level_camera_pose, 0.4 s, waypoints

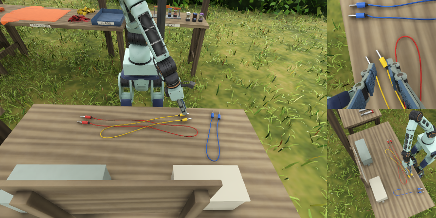R 144 598 593, 40 92 5, 3 4 -100, 27. Base. Camera 697, 4 71 70, 100 -6 0
R536649398540592505503504400027 B500500500

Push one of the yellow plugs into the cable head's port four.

R538664398541590514531501405027
